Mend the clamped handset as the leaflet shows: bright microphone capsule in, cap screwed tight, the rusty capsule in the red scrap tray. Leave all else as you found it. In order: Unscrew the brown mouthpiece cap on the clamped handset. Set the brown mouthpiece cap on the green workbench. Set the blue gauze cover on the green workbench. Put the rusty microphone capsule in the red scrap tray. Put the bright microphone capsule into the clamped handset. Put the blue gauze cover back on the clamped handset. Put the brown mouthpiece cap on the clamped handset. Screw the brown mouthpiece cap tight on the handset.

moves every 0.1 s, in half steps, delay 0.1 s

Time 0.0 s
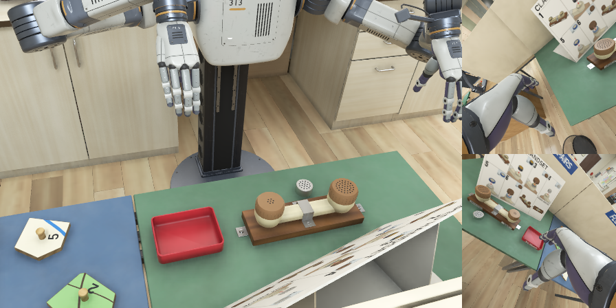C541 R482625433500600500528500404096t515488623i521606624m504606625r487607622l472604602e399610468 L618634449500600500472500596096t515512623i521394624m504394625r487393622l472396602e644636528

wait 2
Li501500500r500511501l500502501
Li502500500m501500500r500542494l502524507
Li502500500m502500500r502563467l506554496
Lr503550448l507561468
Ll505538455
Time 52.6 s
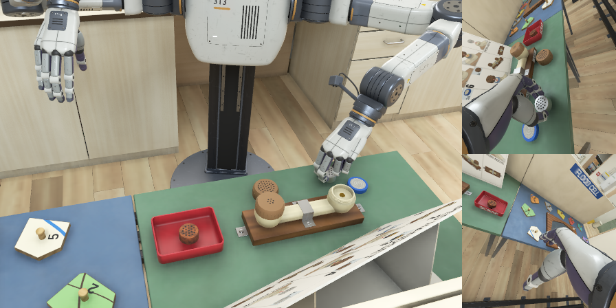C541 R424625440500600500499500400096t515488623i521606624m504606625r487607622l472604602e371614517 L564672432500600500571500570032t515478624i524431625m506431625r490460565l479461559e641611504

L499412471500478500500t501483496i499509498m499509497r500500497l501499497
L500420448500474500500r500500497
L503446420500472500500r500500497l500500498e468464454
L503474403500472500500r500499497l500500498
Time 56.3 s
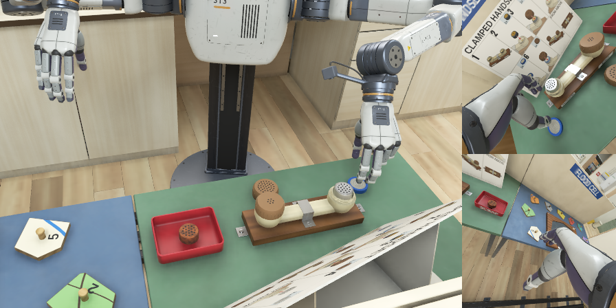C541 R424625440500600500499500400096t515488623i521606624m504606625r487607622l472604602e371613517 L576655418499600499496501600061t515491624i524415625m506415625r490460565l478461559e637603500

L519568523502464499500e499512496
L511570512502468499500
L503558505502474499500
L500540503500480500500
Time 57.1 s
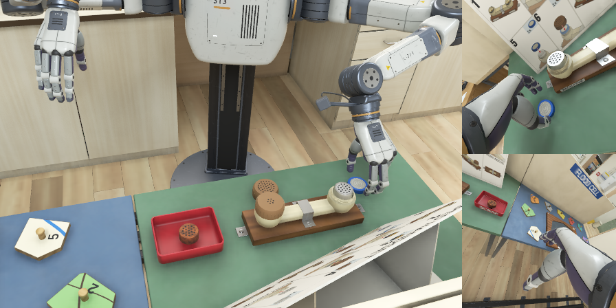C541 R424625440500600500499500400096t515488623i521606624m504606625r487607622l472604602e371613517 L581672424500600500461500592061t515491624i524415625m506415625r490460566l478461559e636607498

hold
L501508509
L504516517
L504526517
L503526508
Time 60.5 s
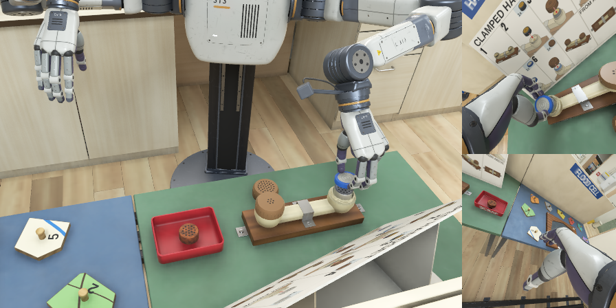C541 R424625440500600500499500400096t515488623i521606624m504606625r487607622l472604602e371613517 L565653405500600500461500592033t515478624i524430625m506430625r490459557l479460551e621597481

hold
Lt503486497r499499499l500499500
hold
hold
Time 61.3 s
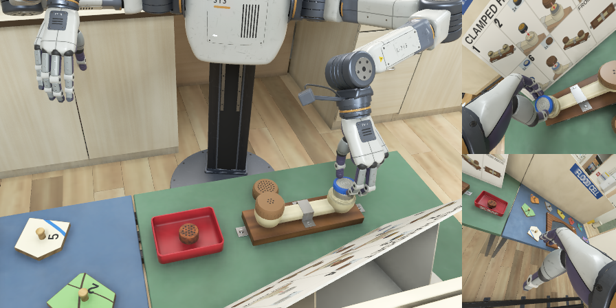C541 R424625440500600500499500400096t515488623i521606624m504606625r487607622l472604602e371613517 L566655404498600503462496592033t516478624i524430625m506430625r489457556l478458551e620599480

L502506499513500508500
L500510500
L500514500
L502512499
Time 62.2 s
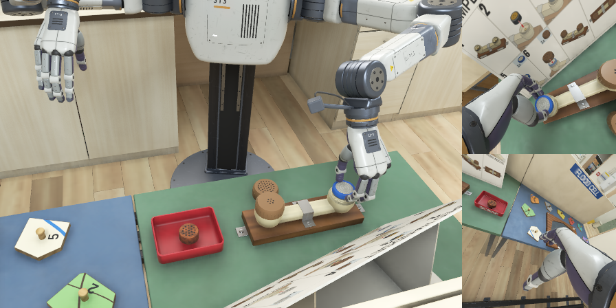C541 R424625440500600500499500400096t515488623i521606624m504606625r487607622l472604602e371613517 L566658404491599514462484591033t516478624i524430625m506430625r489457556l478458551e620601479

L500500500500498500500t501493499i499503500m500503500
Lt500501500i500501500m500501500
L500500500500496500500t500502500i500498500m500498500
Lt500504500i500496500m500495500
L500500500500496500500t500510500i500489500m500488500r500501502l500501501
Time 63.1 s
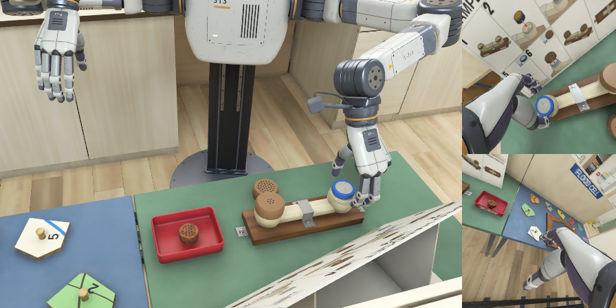C541 R424625440500600500499500400096t515488623i521606624m504606625r487607622l472604602e371613517 L566657404491599513457485589067t515494624i524412625m506412625r490460561l478461555e619600479

L458482517495480496500r500500502l500500502e471478483
L430488525497472495500r500500502e449474470
L410494532497468495500r500500502e430476459
L396498536495466493500r500500502l501500502e413480453
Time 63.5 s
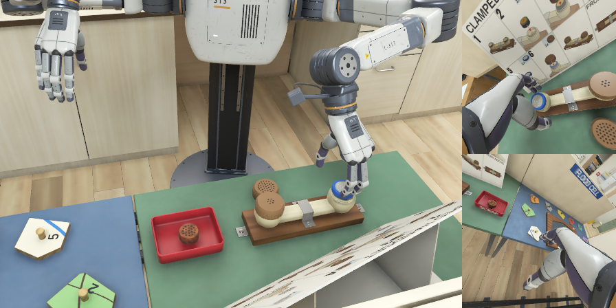C541 R424625440500600500499500400096t515488623i521606624m504606625r487607622l472604602e371613517 L559654406492599508446489583069t515495624i524411625m506411625r490460563l478461557e614596476

L395504539495466493500r500500502e405484455
L397516538497466495500r500500502
L403532536497466495500
L426550527498470494500
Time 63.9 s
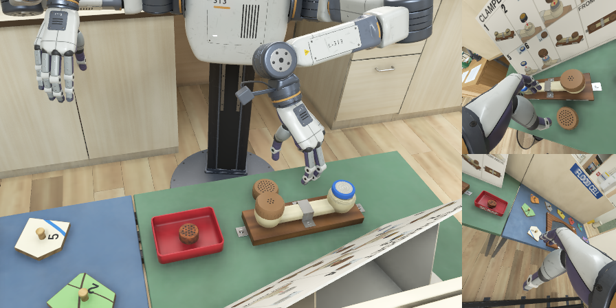C541 R424625440500600500499500400096t515488623i521606624m504606625r487607622l472604602e371613517 L535656414495600503425494566069t515495624i524411625m506411625r490460566l479461559e596593467

L453558516498476494500
L477554509498482494500
L492540503497488495500
L498520501
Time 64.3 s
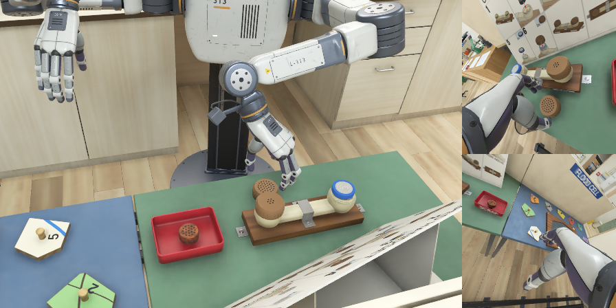C541 R424625440500600500499500400096t515488623i521606624m504606625r487607622l472604602e371613517 L526666417499600501416499554069t515495624i524411625m506411625r490460566l479461559e581599461

hold
L500500500500500500500
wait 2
L502508499
L502516499e497500500
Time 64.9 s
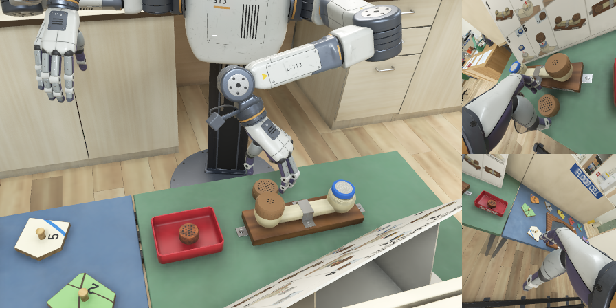C541 R424625440500600500499500400096t515488623i521606624m504606625r487607622l472604602e371613517 L526668417500600500415500553069t515495624i524411625m506411625r490460566l479461559e580600460

L502528499
L500534500
L500534500
L500526500
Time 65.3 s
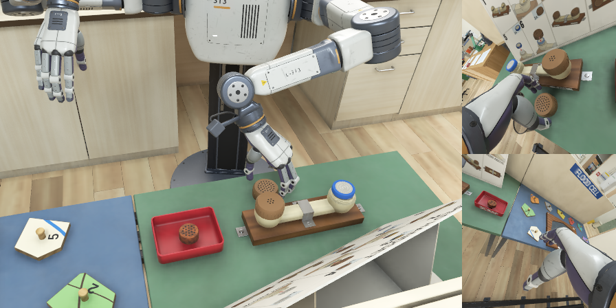C541 R424625440500600500499500400096t515488623i521606624m504606625r487607622l472604602e371613517 L527672417500600500415500553069t515495624i524411625m506411625r490460566l479461559e579602460

hold
hold
hold
L500500500500498500500t500495500i500505500m500505500
L500500500500496500500
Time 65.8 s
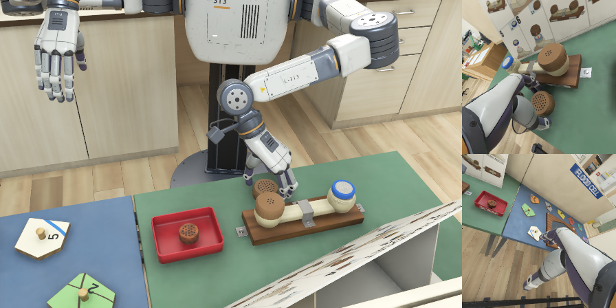C541 R424625440500600500499500400096t515488623i521606624m504606625r487607622l472604602e371613517 L527676417500600500415500553069t515495624i524411625m506411625r490460566l479461559e579604459

Lt500495500i500505500m500505500
L500500500500498500500t500495500i500505500m500505500
L500500500500498500500i500505500m500505500
L500502500500496500500t500496500i500505500m500505500
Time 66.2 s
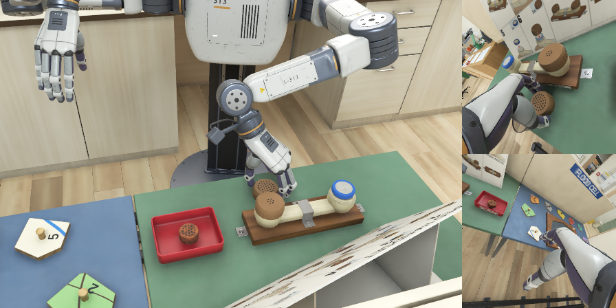C541 R424625440500600500499500400096t515488623i521606624m504606625r487607622l472604602e371613517 L527676417500600500414500551057t515489624i524418625m506417625r490460566l479461559e579604459

Lt500501500i500505500m500501500
L500500500500496500500t501492500i500503500m500504499
Lt502474496i499510499m500511497r500500497l500500498
L500498500500494500500t503459489i498517496m499518494
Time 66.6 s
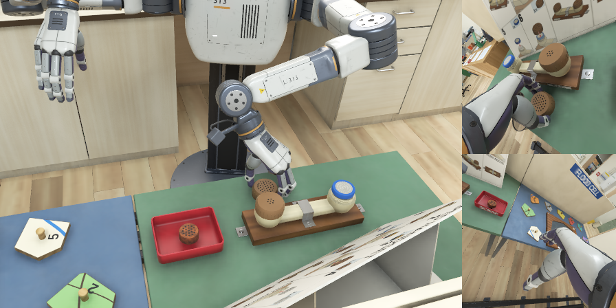C541 R424625440500600500499500400096t515488623i521606624m504606625r487607622l472604602e371613517 L527676417500600500413500549053t515489624i524421625m506420625r490460566l479461559e578605459

L500490500502486499500t504457487i498520496m499520494r500500497l501500497
L500476500502476499500t504457486i498523495m499523493r500500497
L500454500500470500500r500500497l501499498
L502434499500464500500r500500497l500500498e482458505
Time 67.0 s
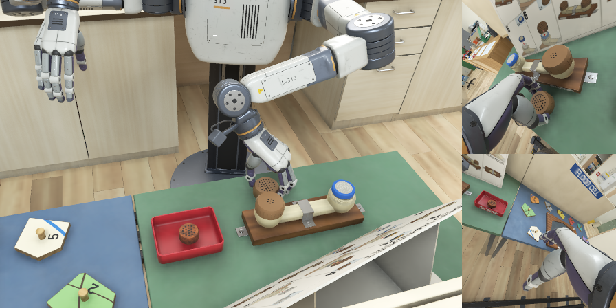C541 R424625440500600500499500400096t515488623i521606624m504606625r487607622l472604602e371613517 L527674417500600500409500541049t515486624i524421625m505421625r490460562l479461556e577604459

L514418495500462500500t503458486r500500497l500500498e480426514
L529410489500460500500e488414521
L556422483500460500500r500499497l500499498e503426522
L576442476500458500500e521456517
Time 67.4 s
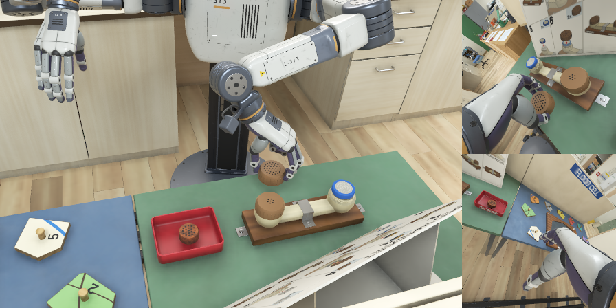C541 R424625440500600500499500400096t515488623i521606624m504606625r487607622l472604602e371613517 L528661417500600500402500519049t515485624i524421625m505421625r490460559l479460554e573592461

L593466469500458500500e529472514
L598484466500458500500r500499499l500499498e529484509
L601496466500460500500e528496505
L595502468500460500500
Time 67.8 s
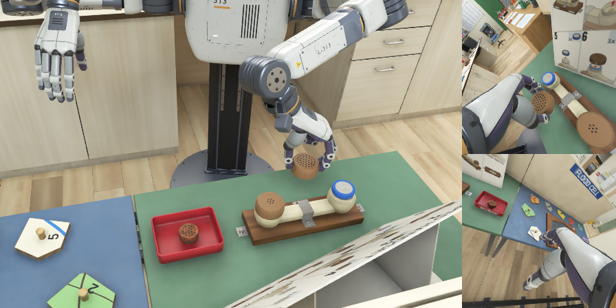C541 R424625440500600500499500400096t515488623i521606624m504606625r487607622l472604602e371613517 L547650411500600500401500486049t515485624i524422625m505421625r490459557l478459552e578585464

L579506474502462499500r499498499
L561510479502464499500
L536516489499466498500
L517520496499470498500
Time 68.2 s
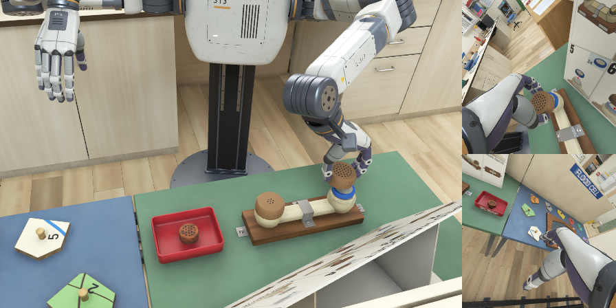C541 R424625440500600500499500400096t515488623i521606624m504606625r487607622l472604602e371613517 L563651406499600501408500461049t515485624i524422625m505421625r490457556l478459551e583589464

L503514498499482498500
hold
L500500500500498500500
hold
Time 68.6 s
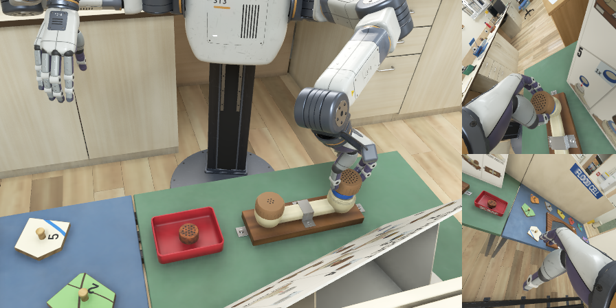C541 R424625440500600500499500400096t515488623i521606624m504606625r487607622l472604602e371613517 L565654405500600500415500448049t515485624i524422625m505421625r490457556l478459551e582592462

hold
L500508500
L500516500
L500522500
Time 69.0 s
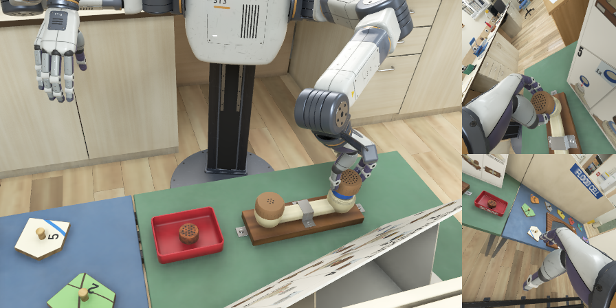C541 R424625440500600500499500400096t515488623i521606624m504606625r487607622l472604602e371613517 L565654405500600500415500448049t515485624i524422625m505421625r490457556l478459551e582592462

L500520500
L499518498
L499516498500502500500
L500510500500512500500
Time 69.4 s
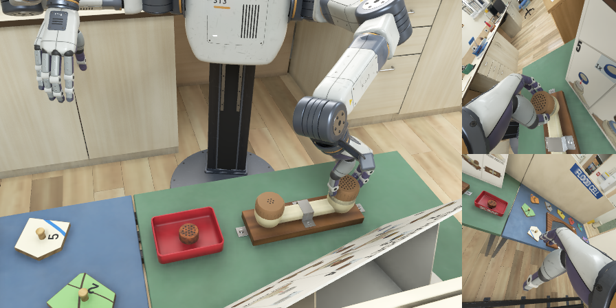C541 R424625440500600500499500400096t515488623i521606624m504606625r487607622l472604602e371613517 L565658405500600500415500448049t515485624i524422625m505421625r490457556l478459551e582595462

L500504500500526500500e513486508
L500502500500548500500
L500502500500570500500
L500502500500594500500e555460530
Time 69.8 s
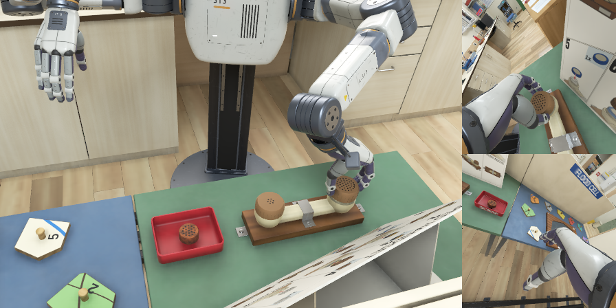C541 R424625440500600500499500400096t515488623i521606624m504606625r487607622l472604602e371613517 L565660405500600500405500469049t515485624i524421625m505421625r490457556l478459551e584593463

L500502500500610500500
L500502500500618500500e580466544
L500502500500618500500i497524495m501522494
L500502500500620500500
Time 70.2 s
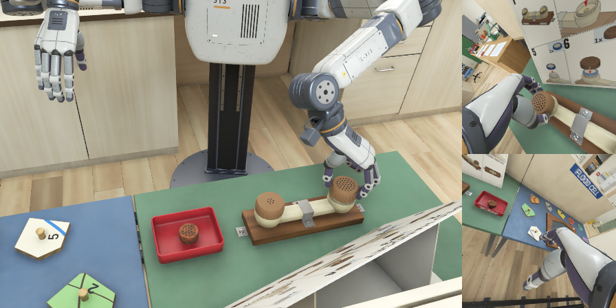C541 R424625440500600500499500400096t515488623i521606624m504606625r487607622l472604602e371613517 L565660405500600500406500533049t515485624i524422625m505421625r490457556l478459551e597586470

L500502500501620502500e607528555
L500502500501620502500
L501502502498616501500
L501502502498606501500e567530551
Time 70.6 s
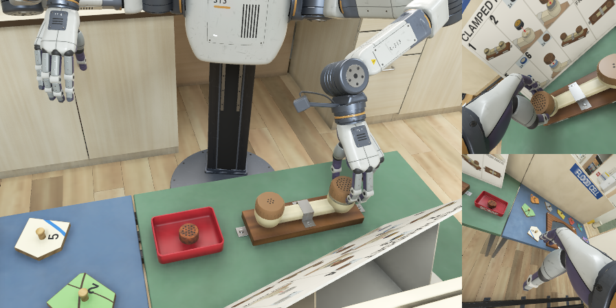C541 R424624440500600500499500400096t515488623i521606624m504606625r487607622l472604602e371613517 L565660405500600501472499596049t515485624i524422625m506421625r490457556l478459551e617589481

L501502502501594502500
L500502500501586502500
L500502500501580502500
L500502500501578502500
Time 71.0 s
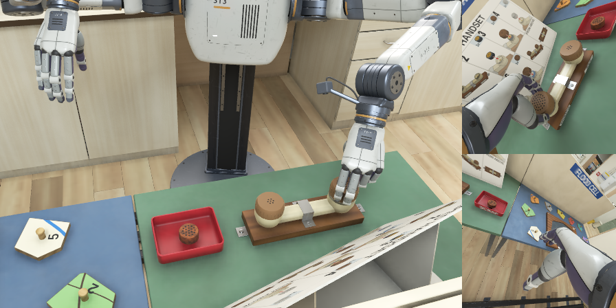C541 R424625440500600500499500400096t515488623i521606624m504606625r487607622l472604602e371613517 L565660405501600500529500596049t514485624i524421625m506420625r490457556l478459551e627595489

L500502500501580502500e510562493
L500502500500584500500e500576483
L502502499500588500500
L502504499500598500500
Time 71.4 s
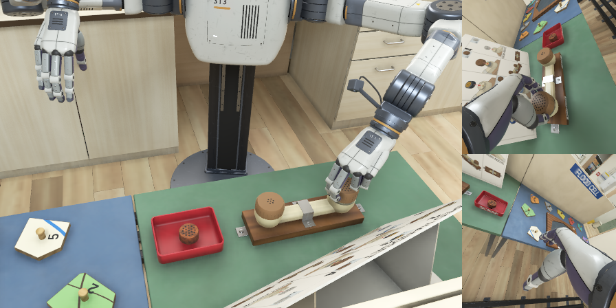C541 R424625440500600500499500400096t515488623i521606624m504606625r487607622l472604602e371613517 L565660405500600500580500560049t514486624i524422626m506421625r490457556l478459551e629606488

L502504499502610499500
L502504499502618499500e416520425
L502504499502620499500
L500502500500610500500
